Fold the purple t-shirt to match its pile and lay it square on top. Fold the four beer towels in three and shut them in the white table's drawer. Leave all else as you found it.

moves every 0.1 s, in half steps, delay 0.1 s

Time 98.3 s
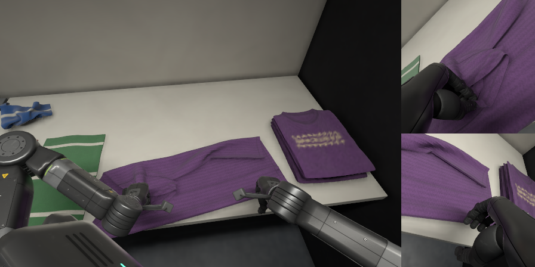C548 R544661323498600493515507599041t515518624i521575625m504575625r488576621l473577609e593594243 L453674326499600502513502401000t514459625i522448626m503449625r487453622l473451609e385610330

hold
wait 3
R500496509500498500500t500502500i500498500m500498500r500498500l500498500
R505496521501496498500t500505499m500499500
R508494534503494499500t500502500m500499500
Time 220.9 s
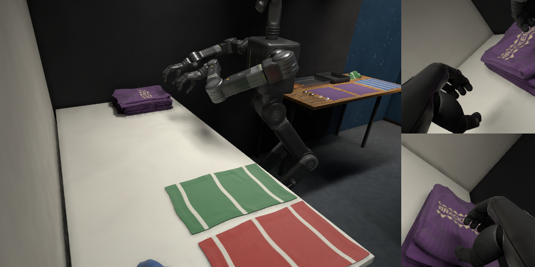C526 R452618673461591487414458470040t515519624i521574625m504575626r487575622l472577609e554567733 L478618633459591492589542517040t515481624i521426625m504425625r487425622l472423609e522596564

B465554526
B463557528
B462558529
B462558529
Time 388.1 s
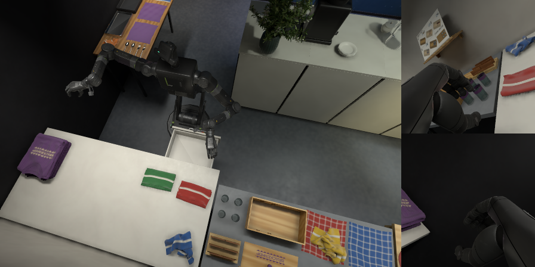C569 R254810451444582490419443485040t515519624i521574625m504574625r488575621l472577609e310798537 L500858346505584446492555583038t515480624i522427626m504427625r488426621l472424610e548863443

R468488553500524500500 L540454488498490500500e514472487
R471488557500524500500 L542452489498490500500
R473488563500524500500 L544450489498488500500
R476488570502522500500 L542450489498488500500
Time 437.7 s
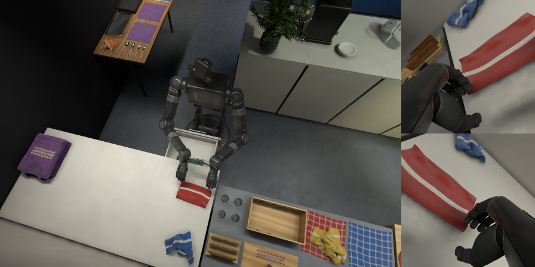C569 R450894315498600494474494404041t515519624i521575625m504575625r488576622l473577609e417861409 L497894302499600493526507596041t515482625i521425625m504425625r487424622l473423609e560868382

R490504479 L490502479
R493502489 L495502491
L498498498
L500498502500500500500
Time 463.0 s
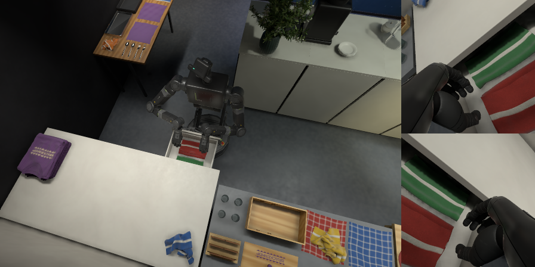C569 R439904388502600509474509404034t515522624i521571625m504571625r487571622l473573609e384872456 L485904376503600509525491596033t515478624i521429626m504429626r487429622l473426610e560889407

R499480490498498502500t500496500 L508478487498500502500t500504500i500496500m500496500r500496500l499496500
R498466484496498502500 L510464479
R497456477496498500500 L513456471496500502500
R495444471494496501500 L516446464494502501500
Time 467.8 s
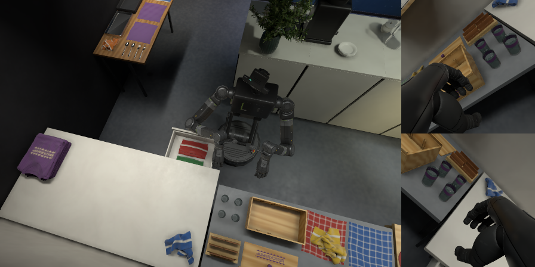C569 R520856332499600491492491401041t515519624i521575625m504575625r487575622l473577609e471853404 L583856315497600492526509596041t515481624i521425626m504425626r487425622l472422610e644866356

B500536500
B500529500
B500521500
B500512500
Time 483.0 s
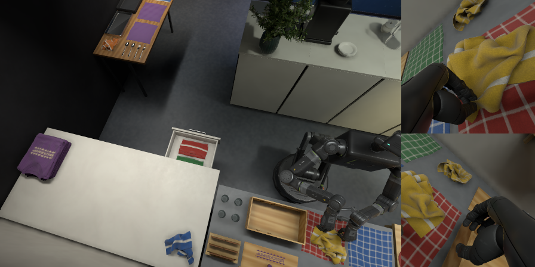C569 R677859232500600495481495402032t515523625i521570625m504570625r487570622l473572609e631854302 L721902213500600498518502598000t515462624i521449626m506449625r488453622l472452610e798877263

R525528479502506500500 L523496493500520502500i497522489
R523534478502508500500 L525498493500520500500
R523540478502508500500 L523498495500520500500
R521546478500508500500 L519498496500518500500
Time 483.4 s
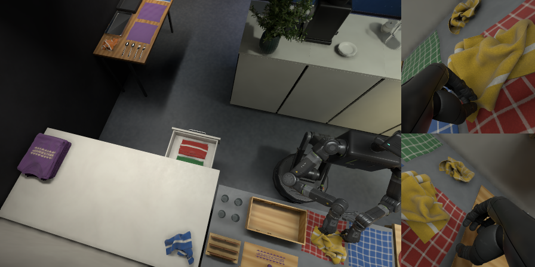C569 R681865227499600497477497403032t515523625i521570625m504570625r487570622l473572609e636857299 L726902211499600498531502595000t515462624i522448626m506449625r488453622l472452610e805876262

R519550478500510500500 L517498496500518502500
R516550480500510500500 L515498496500516502500
R514552482500510500500 L515496496502514500500
R512554485500508500500 L513498495500510500500
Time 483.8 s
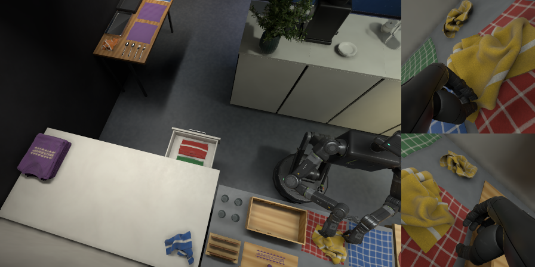C569 R685876222499600498470498405032t515523625i521570625m504570625r487570622l473572609e641861298 L729902210499600498543503590000t516462624i522448626m506449625r488453622l472452610e812874262

R507556489500506500500 L511498495500508500500
R507556491498504500500 L510498499500508500500
R505552491498504500500 L508496497500508500500
R503546492e505512507
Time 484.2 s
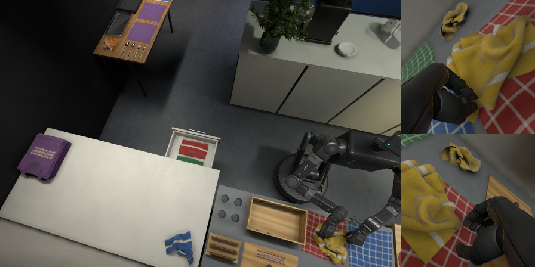C569 R687888219499600499466498406032t515523625i521570625m504570625r487570622l473572609e644866299 L732902209499600498549502587000t516462624i522448626m506449625r488453622l472452610e815873262

R502540496500502500500 L504498498500502500500
R500530498 L504498500500502500500
R500520500
R500510502
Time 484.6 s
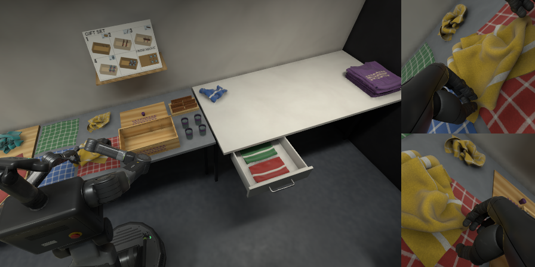C550 R318787461500600502479498598032t515523625i521570625m504570625r487570622l473572609e398758415 L275792444500600502504502400000t516462624i522448626m506449625r488453622l472452610e234763354

R501502498
hold
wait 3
R503496500 L503498500
hold
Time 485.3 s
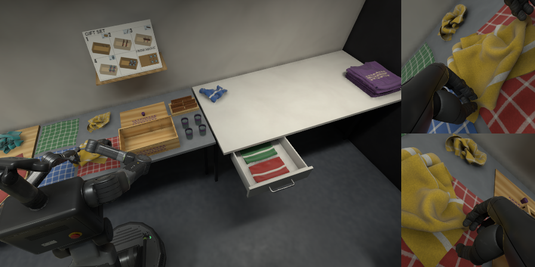C550 R319788461500600502479498598032t515523625i521570625m504570625r487570622l473572609e398759414 L275792444500600502504502400000t516462624i522448626m506449625r488453622l472452610e234763354

hold
hold
R501498496501502498500 L500494500
R499500494501504498500 L500490500
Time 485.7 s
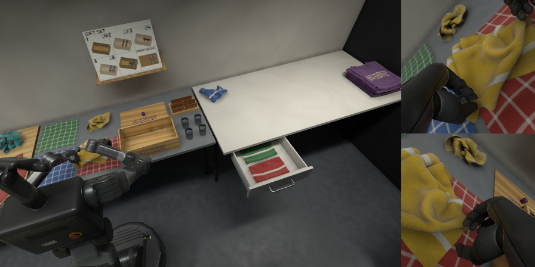C550 R319788462500600502479498598032t515523625i521570625m504570625r487570622l473572609e399759414 L276792445500600502504502400000t516462624i522448626m506449625r488453622l472452610e235763355

R498500490500504500500 L500484500500502500500
R497500487500506500500 L500480500
R496500486502508501500 L502474501
R496502483502510501500 L503472503500502500500
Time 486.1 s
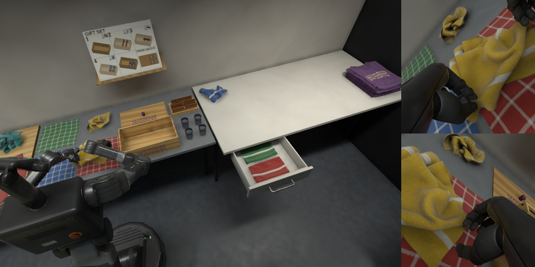C550 R318788460500600502483498598032t515523625i521570625m504570625r487570622l473572609e398760414 L276789445500600502503502400000t516462624i522448626m506449625r488453622l472452610e234762355

R496502483500510500500 L503470503
R496500483500510500500 L500470503500502500500e494482513
R496500483500510500500 L502468504
R494502482500508500500 L502470504500502500500
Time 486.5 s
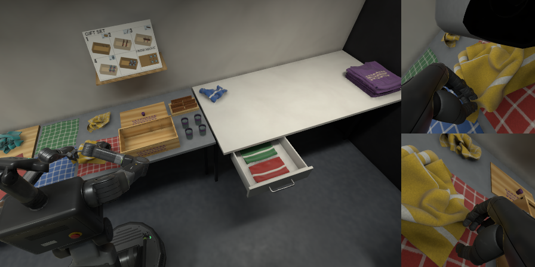C550 R317789457500600503490497599032t515523625i521570625m504570625r487570622l473572609e395761413 L276783446500600502502502400000t516462624i522448626m506449625r488453622l472452610e234759358

R497502485500508500500 L502474501500504500500
R499500486500506500500 L502476501
R498500490500506500500 L502484501
R498500493 L502488501
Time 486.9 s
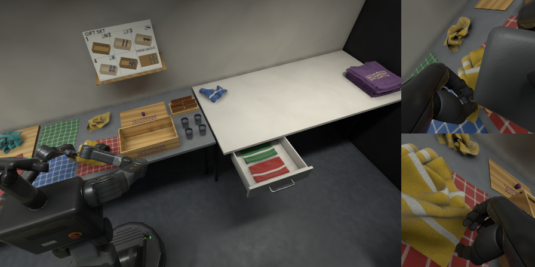C550 R317790454500600503495497600032t515523625i521570625m504570625r487570622l473572609e393763412 L276778447500600502500502400000t516462624i522448626m506449625r488453622l472452610e233757360

L500492500
hold
hold
R499498492500504500500
R496500483500508500500
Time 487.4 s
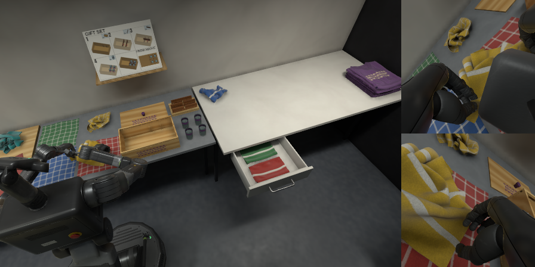C550 R316790453500600502497498600032t515523625i521570625m504570625r487570622l473572609e393763411 L276777447500600502500502400000t516462624i522448626m506449625r488453622l472452610e233756361

R492506475500510500500
R493510474500512500500
R493514474500510500500
R495518481501506498500
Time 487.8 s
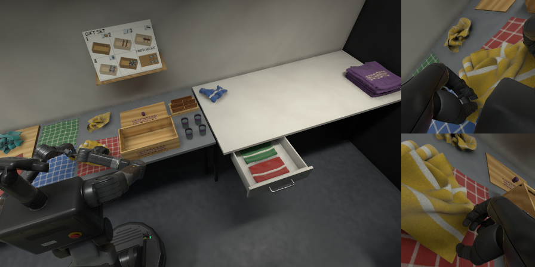C550 R315791449500600502503498600032t515523625i521570625m504570625r487570622l473572609e390765409 L276777447500600502500502400000t516462624i522448626m506449625r488453622l472452610e233756361

R497520487500504500500
R501516493
R501508496
hold
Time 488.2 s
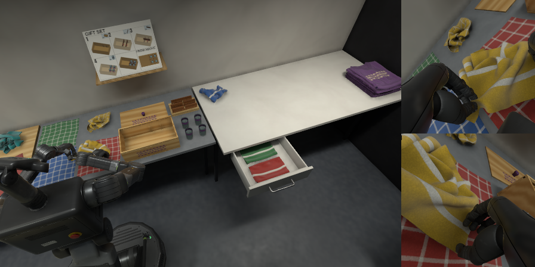C550 R314795446500600502507498600032t515523625i521570625m504570625r487570622l473572609e389767407 L276777447500600502500502400000t516462624i522448626m506449625r488453622l472452610e233756361

hold
R501498498
hold
R501500498
hold
R501502498
hold
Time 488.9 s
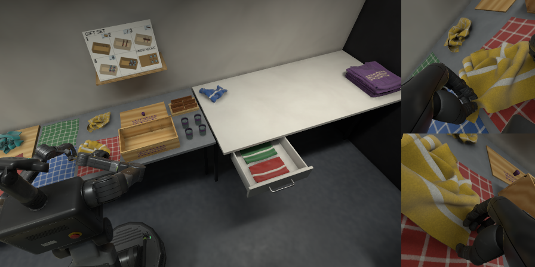C550 R314796446500600502507498600032t515523625i521570625m504570625r487570622l473572609e389767407 L276777447500600502500502400000t516462624i522448626m506449625r488453622l472452610e233756361

R501500498
R501500498
hold
R501500498
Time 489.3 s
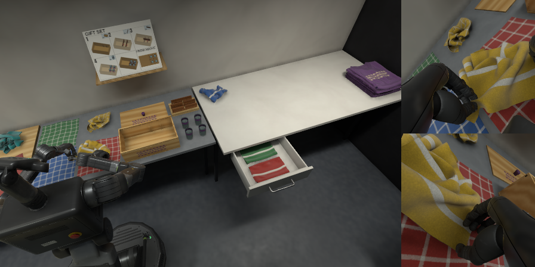C550 R314797446500600502507498600032t515523625i521570625m504570625r487570622l473572609e389768407 L276777447500600502500502400000t516462624i522448626m506449625r488453622l472452610e233756361

R501500498
R501500498
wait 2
Rt500506500i500495500m500496500r500495500l500495500
R501500498
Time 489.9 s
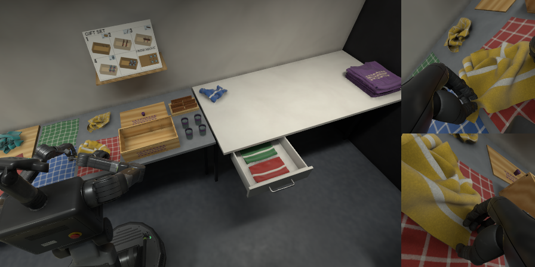C550 R314797446500600502507498600032t515523625i521570625m504570625r487570622l473572609e389768407 L276777447500600502500502400000t516462624i522448626m506449625r488453622l472452610e233756361

Rt500506500i500495500m500496500r500495500l500495500
R501502498t500505500i500495500m500496500r500495500l500495500
Rt500505500i500495500m500496500r500495500l500495500
Rt500505500i500495500m500496500r500495500l500495500
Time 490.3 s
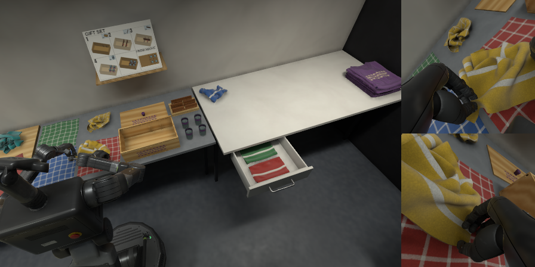C550 R314797446500600502507498600020t515530625i521564625m504565625r487564622l472566609e389768406 L276777447500600502500502400000t516462624i522448626m506449625r488453622l472452610e233756361

Rt500506500i500495500m500496501r500495500l500496500
Rt500506500i500495500m500496501r500495500l500495500
Rt500506500i500494500m500495500r500495500l500495500
Rt500506500i500494500m500494500r500495500l500495500
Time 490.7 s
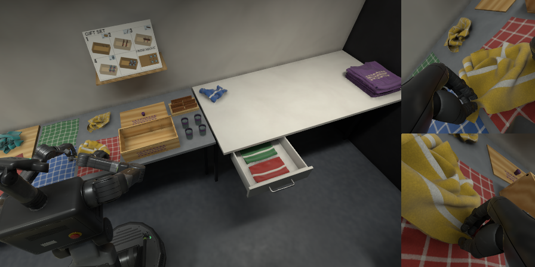C550 R314797446500600502507498600008t515536625i521558626m504560626r487558622l472560609e389768406 L276777447500600502500502400000t516462624i522448626m506449625r488453622l472452610e233756361

Rt500506500i500494500m500494500r500494500l500495500
R501500498t500509499i500492499m500494500r500494500l500495500
R501500498t500504499i500491498m500493499r500494500l500495500
Ri499495499m500493499l501495500
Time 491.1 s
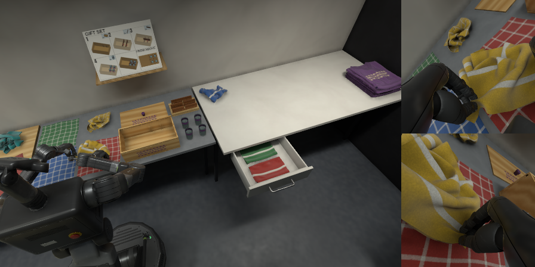C550 R314797446500600502507498600002t515538626i522555627m504555627r487551622l472554609e389768407 L276777447500600502500502400000t516462624i522448626m506449625r488453622l472452610e233756361

Rt500512496i499492497m500496498
Rt502527490i498486494m500494496
R501500498t504539483i498479491m501491494
Rt505542479i497476489m501489494
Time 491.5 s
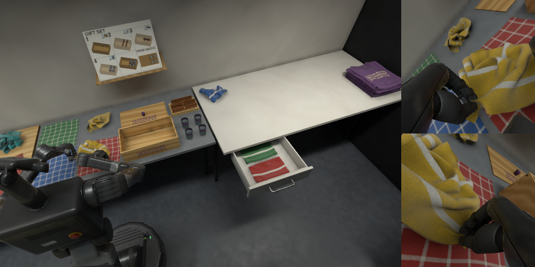C550 R314797446500600502507498600000t515538626i522554626m504552626r487547622l473549609e389768407 L276777447500600502500502400000t516462624i522448626m506449625r488453622l472452610e233756361

hold
R501500498
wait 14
R501496498
R503492500
R503488500500498500500
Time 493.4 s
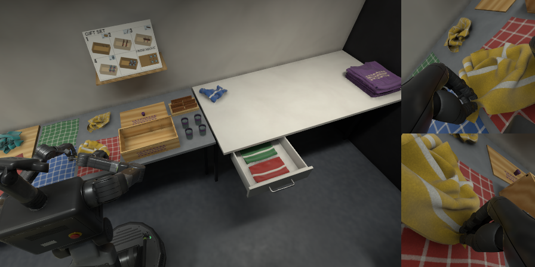C550 R314797446500600502507498600000t514540626i522554627m504552626r487547622l473549609e389768407 L276777447500600502500502400000t516462624i522448626m506449625r488453622l472452610e233756361

R502482501500496500500
R502480501
R503480503500496500500
R502484501
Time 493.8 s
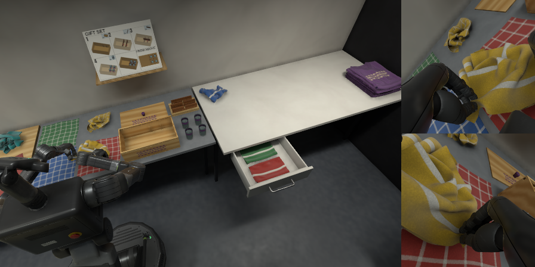C550 R315794447500600502505498600000t514540626i522554627m504552626r487547622l473549609e389767408 L276777447500600502500502400000t516462624i522448626m506449625r488453622l472452610e233756361

R502488501
R501492498
hold
hold
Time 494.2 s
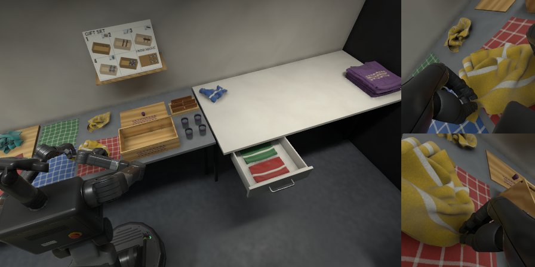C550 R315792447500600502504498600000t514540626i522554627m504552626r487547622l473549609e389766408 L276777447500600502500502400000t516462624i522448626m506449625r488453622l472452610e233756361

hold
R503496503500496500500 L500494500502498501500
R506492508500492500500 L500492500502496501500
R511486515503490500500 L499488502500494500500
R515480520503488500500 L499486502500494500500
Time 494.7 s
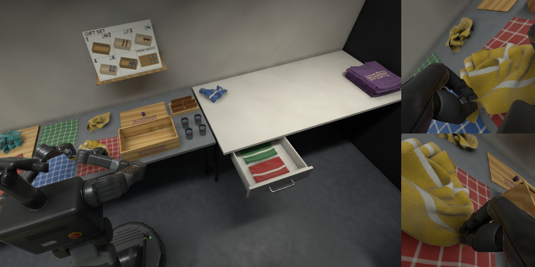C550 R315791448500600502501498600000t514540626i522554627m504552626r487547622l473549609e390766409 L276777447500600503502503400000t516462624i522448626m506449625r488453622l472452610e233756361

R516474524502484501500 L496480505502490501500
R518470528502482501500 L495478503504488501500
R516464531504480501500 L495472506504488501500
R512458533504480501500 L494468508504486501500
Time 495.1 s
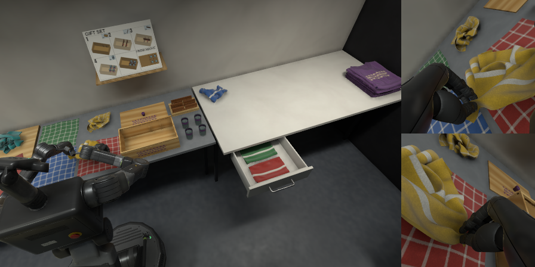C550 R318787453500600504490496599000t514540626i522554627m504552626r487547622l473549609e395763411 L275773448499600504508504400000t516462624i522448626m506449625r488453622l472452610e234756363

R504452532506482502500 L494464508504484501500
R500450531507486501500 L494464508506484502500
R499446530509486502500e508468522 L495462509509484502500
R500444528509488502500 L494460511509484502500
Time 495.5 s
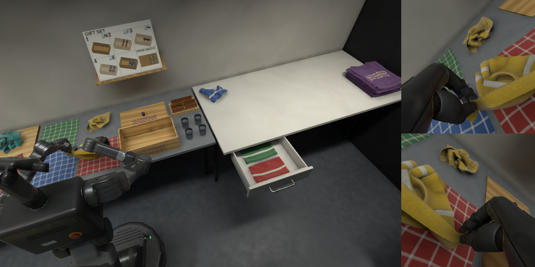C550 R319778461498600508478492597000t514541626i522554627m504552626r487547622l473549609e399758415 L273767450498600507519507402000t516462624i522448626m506449625r488453622l472452610e235754366

R500442526509490502500 L492460509509486502500
R496440523509492502500 L495460509510488503500
R496438520510494503500 L495456509510492503500
R496440517510496503500 L495454509510496503500
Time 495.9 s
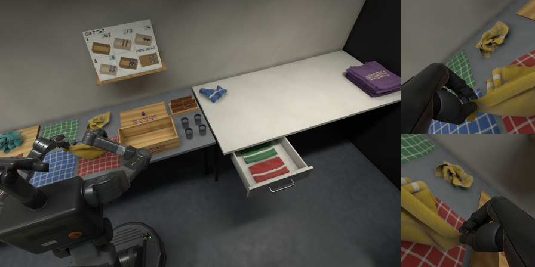C550 R319766467496599514471486595000t515541626i522554627m504552626r487547622l473549609e399751419 L272759453495599514529514405000t515462624i522448626m506449625r488453622l472452610e237751369

R497440516510498503500 L495454509510498503500
R496438515510500503500 L497452510510500503500
R497438513512500505500 L497450510510500503500
R497438513512500505500 L495450512510500503500
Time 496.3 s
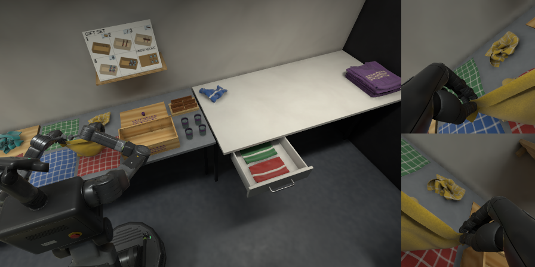C550 R318754471493598520469479593000t515541625i522554627m504552626r487547622l473549609e398747422 L271749456493598521530522407000t515462624i522448626m506448626r488453622l472452610e237748372

R495438512512500505500e494472516 L497450510512500505500
R497436510512500502500 L497448510512500505500
R498438509512500502500 L497444510513500503500e494474513
R496438507512500505500 L498444509513500503500i496523489
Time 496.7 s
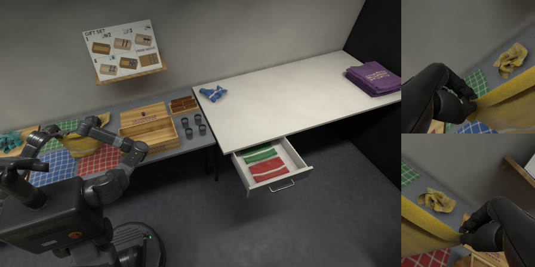C550 R317741474491595528470470591000t515541625i522554627m504552626r487547622l473549609e396741426 L270739459490595528529530409000t515461624i522448626m506448626r488453622l472452610e237744375

R498438506512500505500 L498444506510500503500
R499436502512500505500 L499444502510500503500
R501436498512500505500 L500444500513500503500t504466483
R501436498513500503500t505538480 L501442498513500503500
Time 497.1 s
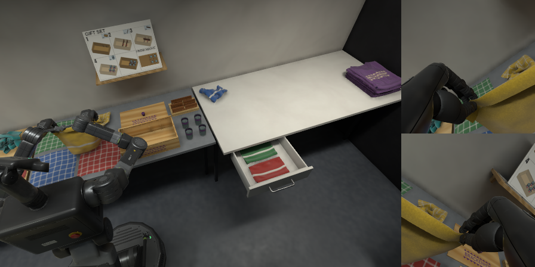C550 R316728476488592536471462588000t514541625i522554627m504552626r487547622l473549609e395737428 L269728461488593536529538412000t515461624i522448626m506448626r488453622l472452610e236739377

R501438496512500502500 L501440496512502505500
R499438494510500503500 L501440496510500503500
R499436494510500503500e497468510 L501440496510500503500
R501436496512500505500 L501438496510500503500
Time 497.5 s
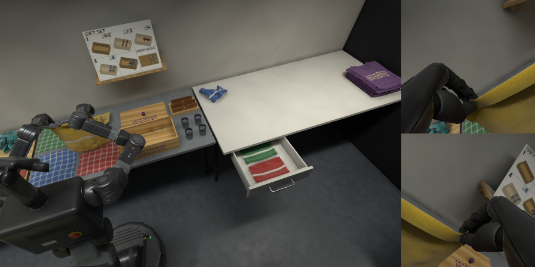C550 R316716476486589543472454585000t514541625i522554627m504552626r487547622l473549609e393731430 L269716461486589543527546415000t515461624i523447626m506448626r488453622l472452610e236734380

R501436496512500505500 L501436496512500505500
R502438494510500503500 L501436496512500505500
R502444494510500503500 L501442496510500503500m499512494e498468509
R501450496509500502500 L502448494509500502500
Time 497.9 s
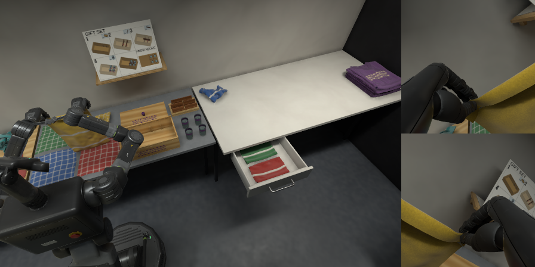C550 R316703476484585550474447581000t514541625i522554627m504553626r487547622l473549609e392725432 L269703461483585550526553419000t515461624i523447626m506448626r488453622l472452610e237728382

R501458496509500502500 L501456496509500502500
R501464496506500502500 L501462496
R501472496504500501500 L501472496504500501500
R500478497504500501500 L501478496504500501500
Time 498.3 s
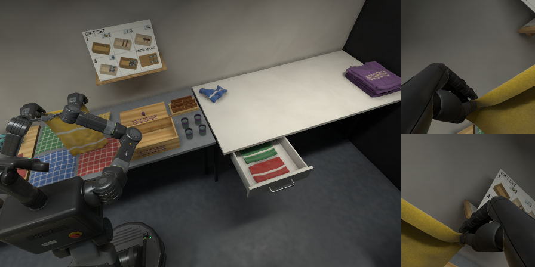C550 R316694476482582555474442578000t514541625i522554627m504553626r487547622l473549609e390721433 L270694461482582555525558422000t515460624i523447626m503449626r488453622l472452610e237723384

hold
hold
hold
hold
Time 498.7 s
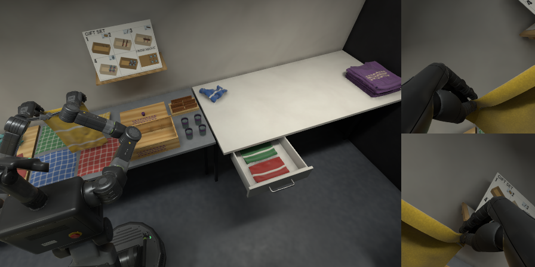C550 R316691476482581556475441577000t514541625i522554627m504553626r487547622l473549609e390719433 L270691460481581556525559423000t515460624i523447626m503449626r488453622l472452610e237722384

hold
R501498496
hold
hold
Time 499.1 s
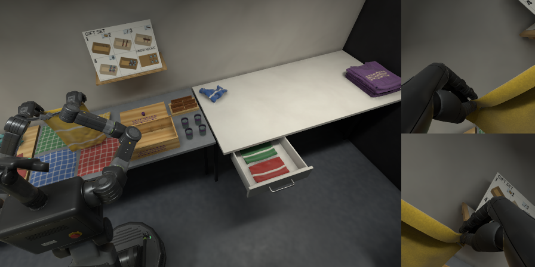C550 R316691475482581556475441577000t514541625i522554627m504553626r487547622l473549609e390720433 L270691460481581556525559423000t515460624i523447626m503449626r488453622l472452610e237722384

hold
hold
hold
hold
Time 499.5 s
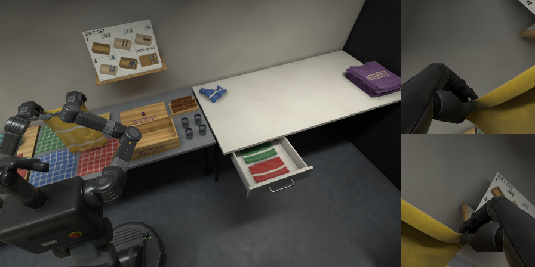C550 R316691475482581556475441577000t514541625i522554627m504553626r487547622l473549609e390720433 L270691460481581556525559423000t515460624i523447626m503449626r488453622l472452610e237722384

B498500500
B491500500
B479499500
L503492490 B466498500
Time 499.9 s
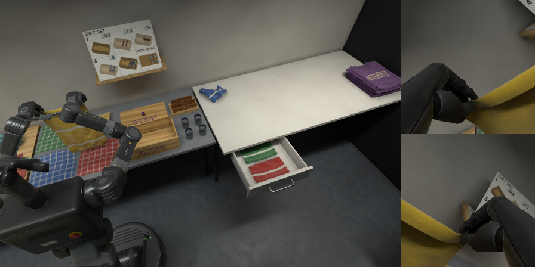C550 R316692475482581556475441577000t514541625i522554627m504553626r487547622l473549609e390720431 L270692460482581556525559423000t515460624i523447626m503449626r488453622l472452610e237722383

B455498500
B446498500
B442498501
B439497501
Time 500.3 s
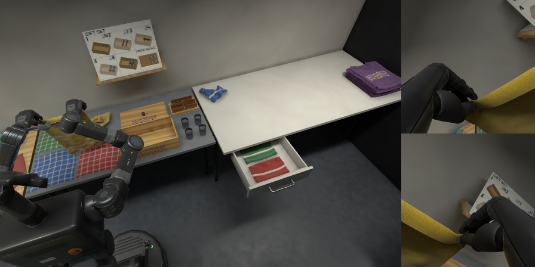C550 R323691456482580556475441576000t514541625i522554627m504553626r487547622l473549609e397719414 L277691441481581556525559423000t515460624i523447626m503449626r488453622l472452610e244722365

B438497500
B440497500
R501498498 B445498500
B453498500
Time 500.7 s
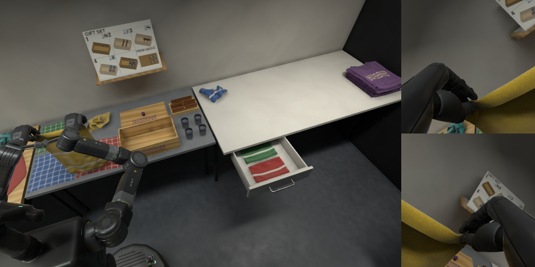C550 R333691431482581556475441577000t514541625i522554627m504553626r487547622l473549609e406720389 L286691416481581556525559423000t515460624i523447626m503449626r488453622l472452610e254722340

B463498500
B474499500
B485500500
B496499500
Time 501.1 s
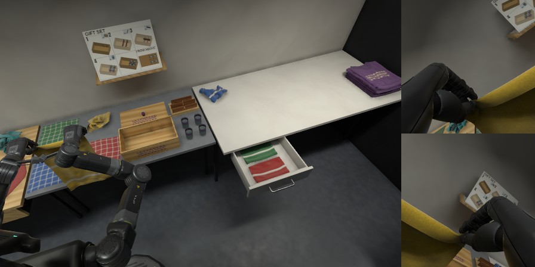C550 R339691414482580557475441576000t514541625i522554627m504553626r487547622l473549609e412720373 L293691399481580556525559424000t515460624i523447626m503449626r488453622l472452610e260722324

B501495500
B501490500
B500485500
B500480500
